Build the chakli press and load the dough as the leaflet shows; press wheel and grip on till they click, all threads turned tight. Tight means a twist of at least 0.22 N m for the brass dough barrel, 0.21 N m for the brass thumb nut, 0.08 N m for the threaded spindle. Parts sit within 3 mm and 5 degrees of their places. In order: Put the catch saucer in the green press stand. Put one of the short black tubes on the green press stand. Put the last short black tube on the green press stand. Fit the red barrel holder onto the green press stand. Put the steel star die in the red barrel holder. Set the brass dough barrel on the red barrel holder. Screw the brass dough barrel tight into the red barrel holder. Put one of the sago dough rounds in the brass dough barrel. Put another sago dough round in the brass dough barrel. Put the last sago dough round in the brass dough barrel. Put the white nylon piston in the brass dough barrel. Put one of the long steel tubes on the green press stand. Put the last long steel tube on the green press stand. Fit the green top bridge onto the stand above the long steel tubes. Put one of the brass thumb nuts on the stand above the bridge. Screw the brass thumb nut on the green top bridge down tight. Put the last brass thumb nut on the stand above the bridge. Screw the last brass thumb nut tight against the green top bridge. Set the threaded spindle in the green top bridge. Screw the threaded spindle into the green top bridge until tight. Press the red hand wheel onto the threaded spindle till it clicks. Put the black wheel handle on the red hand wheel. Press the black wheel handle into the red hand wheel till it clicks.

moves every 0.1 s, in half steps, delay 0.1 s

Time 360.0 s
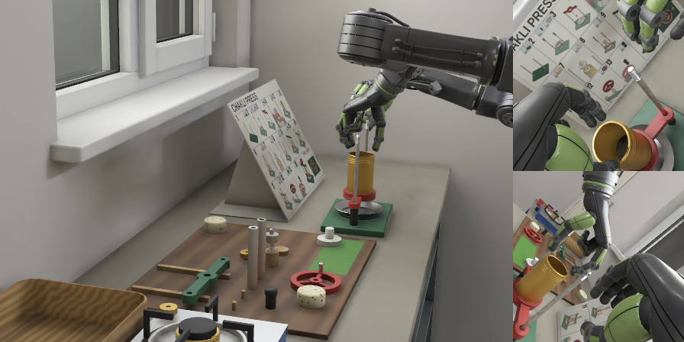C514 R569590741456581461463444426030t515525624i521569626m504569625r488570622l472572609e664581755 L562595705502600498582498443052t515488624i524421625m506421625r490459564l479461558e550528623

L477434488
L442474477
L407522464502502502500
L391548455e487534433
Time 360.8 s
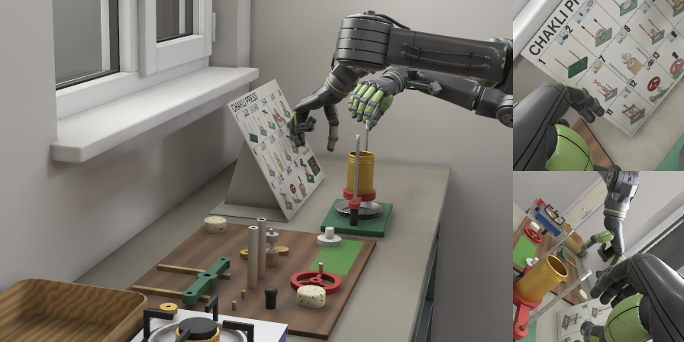C514 R569590741456581461463444426030t515525624i521569626m504569625r488570622l472572609e664581755 L529597693501600499582499442062t515492624i524415625m506415625r490460566l479461559e547532602

L391548457e498528482
L393548456502502500500e500524488
L394546458502504502500
L394546458
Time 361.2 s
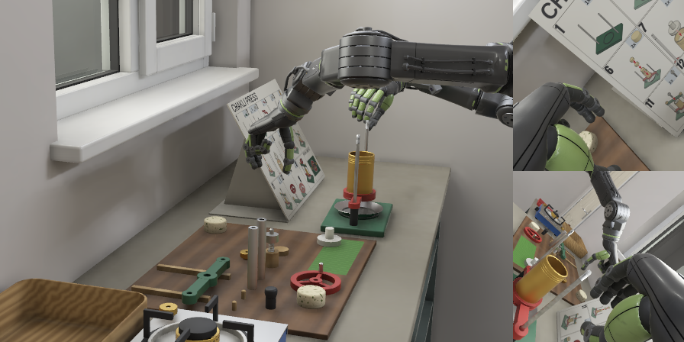C514 R569590741456581461463444426030t515525624i521569626m504569625r488570622l472572609e664581755 L505608683501600500581499441062t515492624i524415625m506415625r490460566l479461559e547538598

L396546460500502502500
L410546467
L432544475500502502500
L460542486
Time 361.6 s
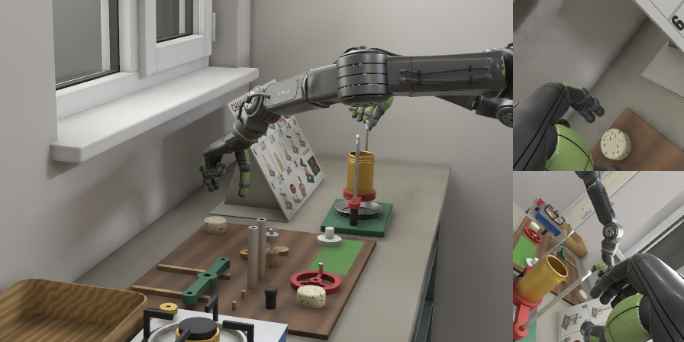C514 R568590741456581461463444426030t515525624i521569626m504569625r488570622l472572609e664581755 L485618676501600500580499440062t515492624i524415625m506415625r490460566l479461559e547545602

L485538495
L498522500
hold
hold
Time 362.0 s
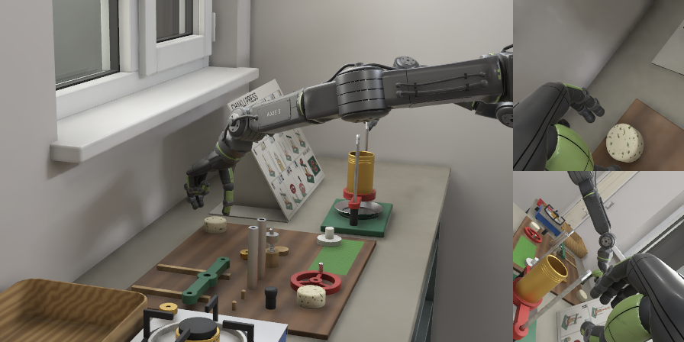C514 R568590741456581461463444426030t515525624i521569626m504569625r488570622l472572609e664581755 L479626674500600500579500439062t515492624i524415625m506415625r490460566l479461559e548552606

hold
hold
L504496501
L507496503
hold
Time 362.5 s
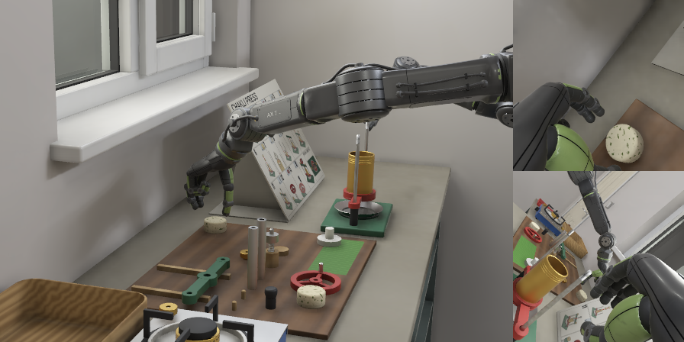C514 R569590741456581461463444426030t515525624i521569626m504569625r488570622l472572609e664581755 L479626674500600500579500439062t515492624i524415625m506415625r490460566l479461559e548552606

hold
hold
L507506503
L511516506
L511522506
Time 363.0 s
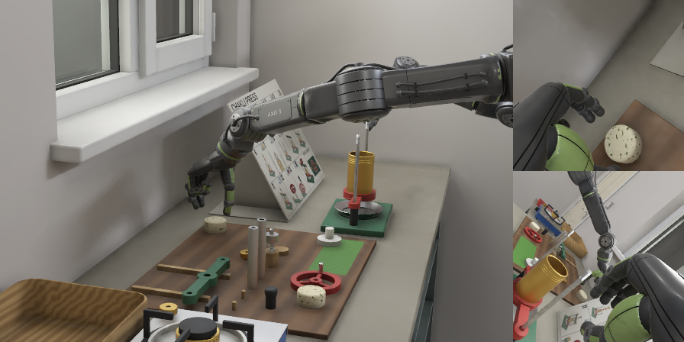C514 R569590741456581461463444426030t515525624i521569626m504569625r488570622l472572609e664581755 L480626674500600500579500439062t515492624i524415625m506415625r490460566l479461559e548552607

L509524504e503512516
L507522503502500500500e501514516
L504518499e502512512
hold
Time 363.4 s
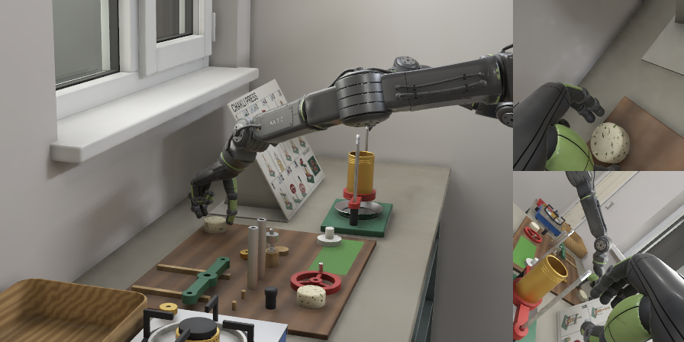C514 R569590741456581461463444426030t515525624i521569626m504569625r488570622l472572609e664581755 L481632676500600500579500439062t515492624i524415625m506415625r490460566l479461559e548554609

L502498500
hold
hold
Lt500494500i500505500m500505500
hold
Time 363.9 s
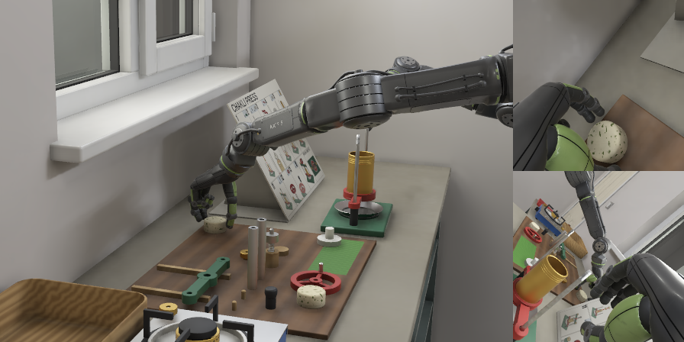C514 R569590741456581461463444426030t515525624i521569626m504569625r488570622l472572609e664581755 L481633675500600501579500439062t515492624i524415625m506415625r490460566l479461559e548555609

Lt500494500i500505500m500505500
Lt500496500i500505500m500505500
Lt500496500i500505500m500505500
Lt500496500i500505500m500505500
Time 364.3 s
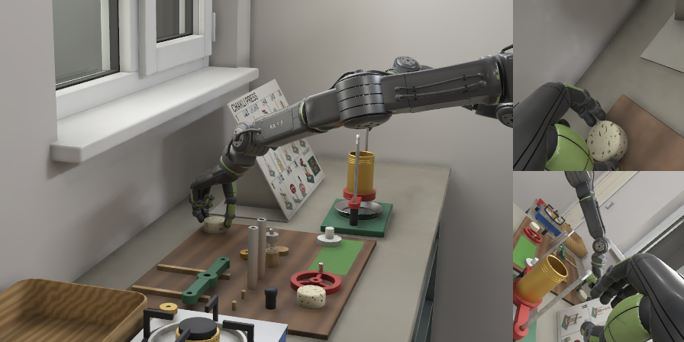C514 R569590741456581461463444426030t515525624i521569626m504569625r488570622l472572609e664581755 L481633675500600501579500439048t515485624i524422625m506422625r490460566l479461559e548555609

Lt500496500i500505500m500505500
Lt500499500i500501500m500501500
L504496499r500500499l500500499
L504484499
L506468501t500497500i500501500m500501500r500499498l500500498
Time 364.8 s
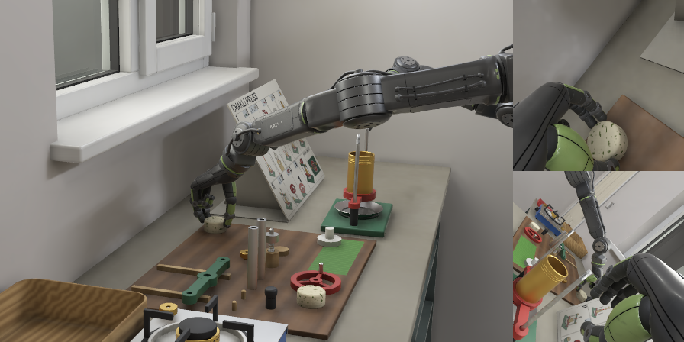C514 R569590741456581461463444426030t515525624i521569626m504569625r488570622l472572609e664581755 L481633676500600501579500439045t515484624i524424625m506424626r490460565l478461559e548555609

L526456507
L550452514
L573446526500498500500
L590442533
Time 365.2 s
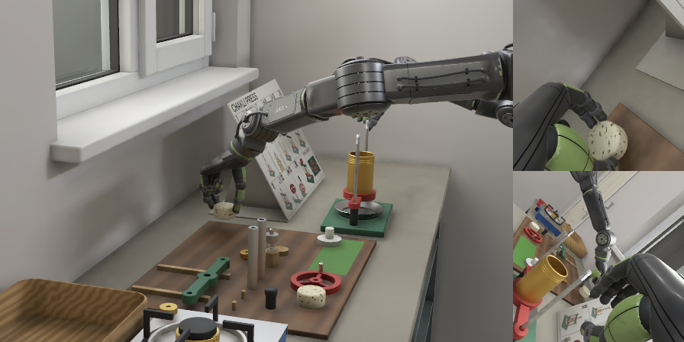C514 R568590741456581461463444426030t515525624i521569626m504569625r488570622l472572609e664581755 L488624678500600501579500439044t515484624i524424626m506424626r490459564l478461557e547548604

L603438536498498500500
Re494498499 L610436539e499460494
L610434541500498498500e501458504
L612434541500498498500
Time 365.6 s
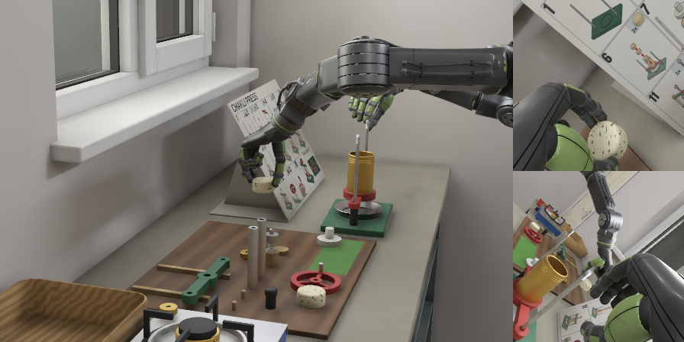C514 R569590741456581461463444426030t515525624i521569626m504569625r488570622l472572609e664581755 L512609687499600500581501441044t515483624i524425626m506424626r490459564l478461557e547537600

L612434541500498498500m500502499
L612432541500498498500
L612434539i500502500e505460544
L612434541500498498500t500497500
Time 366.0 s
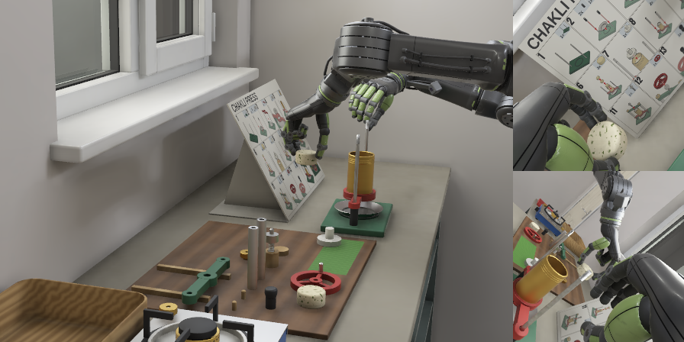C514 R569590741456581461463444426030t515525624i521569626m504569625r488570622l472572609e664581755 L533597694500600500581501442044t515483624i524425626m506425625r490459564l478461557e547532603

L608438539
L601446537
L586480530498498500500
L566514521
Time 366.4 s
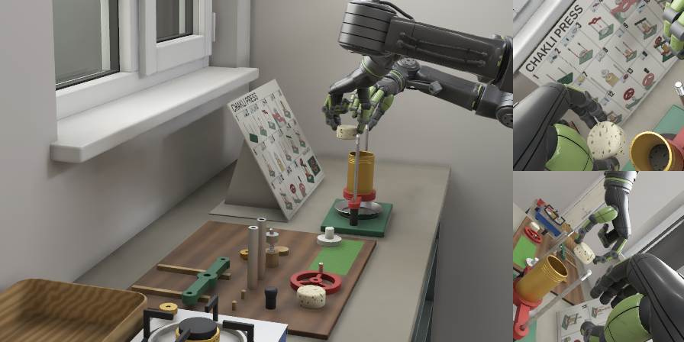C514 R569590741456581461463444426030t515525624i521569626m504569625r488570622l472572609e664581755 L555585703500600500582501443043t515483625i524425626m506425625r490459564l478461557e549524615

L537536511e503512534
L513538502
L502524498
hold
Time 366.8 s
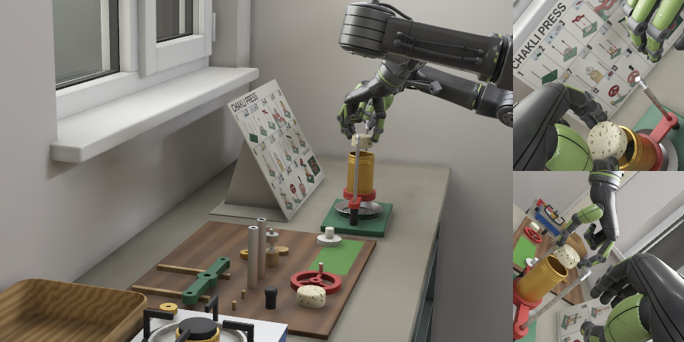C514 R569590741456581461463444426030t515525624i521569626m504569625r488570622l472572609e664581755 L562592705499600499583500444043t515483625i524425626m506425625r490459564l478461557e550525623

hold
hold
hold
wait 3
L499498496
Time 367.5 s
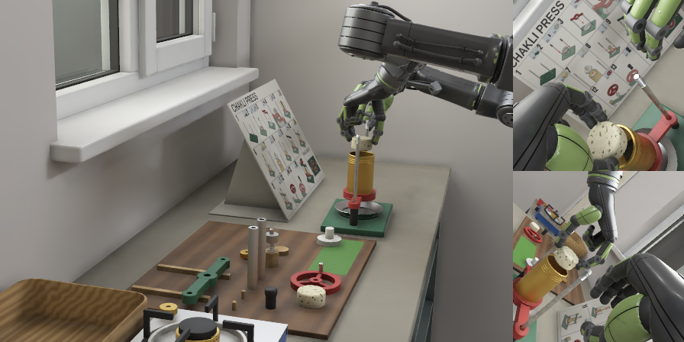C514 R569590741456581461463444426030t515525624i521569626m504569625r488570622l472572609e664581755 L562593705500600499582500443043t515483625i524425626m506425625r490459564l478461557e550526623

hold
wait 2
L502500498
L502502498502500498500
L502504500
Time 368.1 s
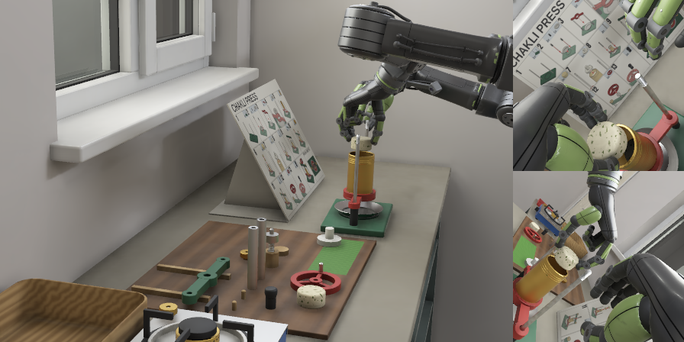C514 R569590741456581461463444426030t515525624i521569626m504569625r488570622l472572609e664581755 L561593705500600499582500443043t515483625i524425626m506425625r490459564l478461557e550526623

L504506499
L504506499502500500500
L502506498
L502506498
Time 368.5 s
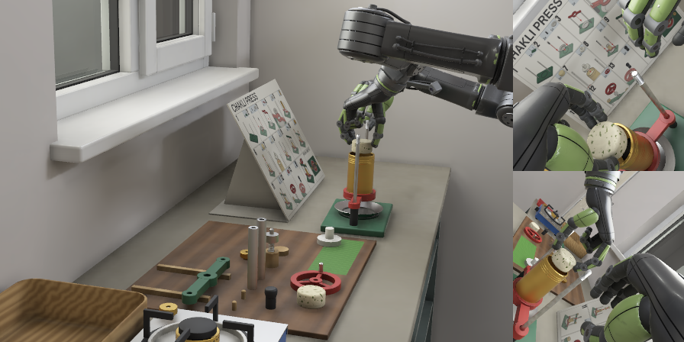C514 R569590741456581461463444426030t515525624i521569626m504569625r488570622l472572609e664581755 L562595705501600501582500443042t515483625i524425626m506425625r490459564l478461557e550528622

L502508498
L502508498
L502508498
L502506498
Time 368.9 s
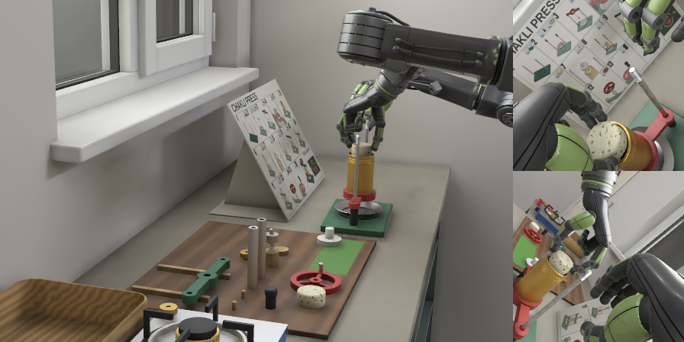C514 R569590741456581461463444426030t515525624i521569626m504569625r488570622l472572609e664581755 L562596705501600501583500443042t515483625i524425626m506425625r490459564l478461557e550529622

hold
hold
hold
L502498500500502500500t500499500
Lt500501500i500500501m500501500
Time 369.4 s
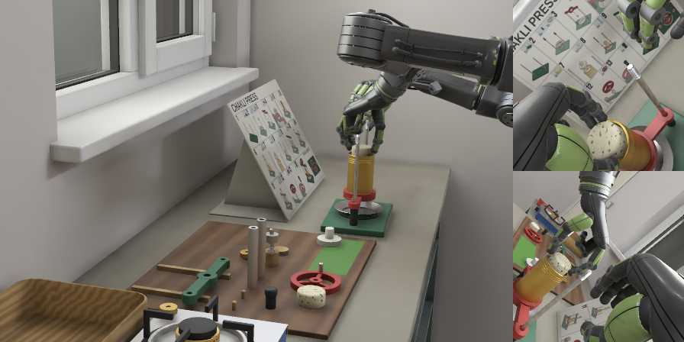C514 R569590741456581461463444426030t515525624i521569626m504569625r488570622l472572609e664581755 L562598705501600501582500443042t515483625i524425626m506425625r490459564l478461557e550530623

L500496498500502500500t500502500i500498500m500498500
L500492498500502500500t500504500i500495500m500495500
L502476498500500500500t500509500i500489499m500490500r500500501l500500501
L501458496500496500500t500507500
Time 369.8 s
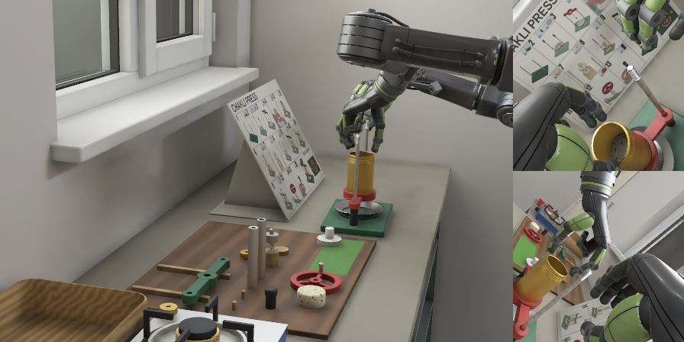C514 R569590741456581461463444426030t515525624i521569626m504569625r488570622l472572609e664581755 L562597705501600501582499442049t515486625i524422626m507422625r490459564l478461557e549530622

L500438490r500500502e503462485
L495430476500498500500i500499500m500498500l501500501
L486466440500496500500
L474512403500494500500
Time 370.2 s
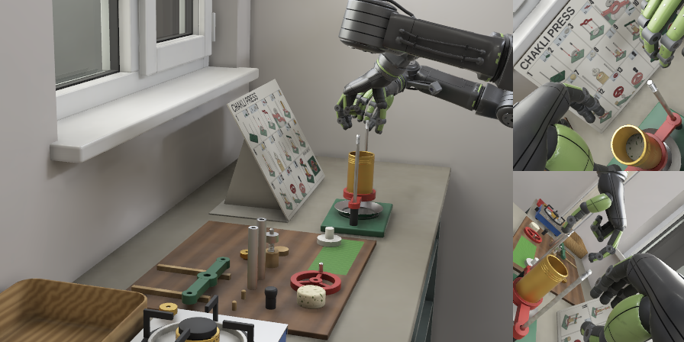C514 R569590741456581461463444426030t515525624i521569626m504569625r488570622l472572609e664581755 L560585699501600501583500444062t515492625i524415625m507415625r490459566l479461559e549523615

L468536384500494500500e492520391
L468538380500494500500
L468538384498494500500
L470540384498494500500
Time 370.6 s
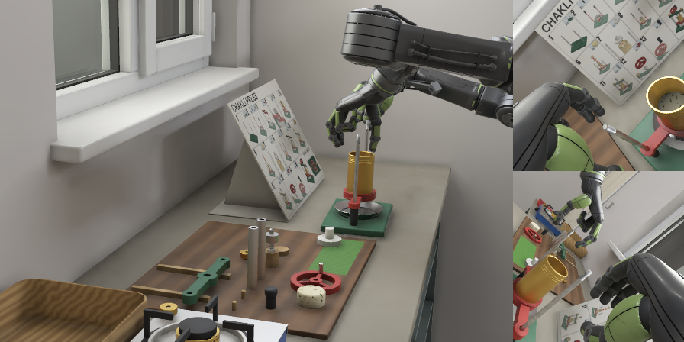C514 R569590741456581461463444426030t515525624i521569626m504569625r488570622l472572609e664581755 L553593674501600501586500448062t515492625i524415625m507415625r490459566l479461559e549528589

L471538386498494500500
L470538384498494500500e548532374
L471538386500494500500e562530381
L469536386500492500500
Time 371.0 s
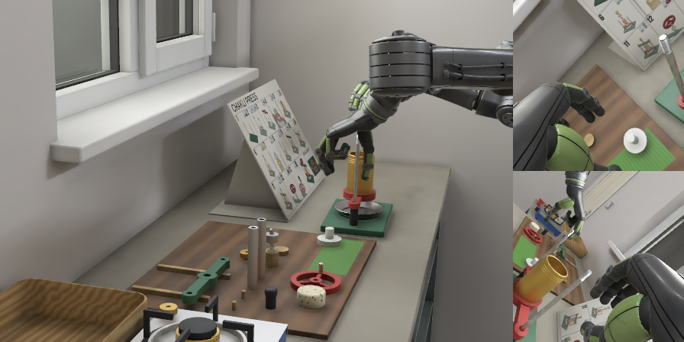C514 R569590741456581461463444426030t515525624i521569626m504569625r488570622l472572609e664581755 L547601652501600500588499452062t515492625i524415625m507415625r490459566l479461559e556534568

L469538386498492500500
L470538384498494500500
L471536386500494500500
L471536386500492500500
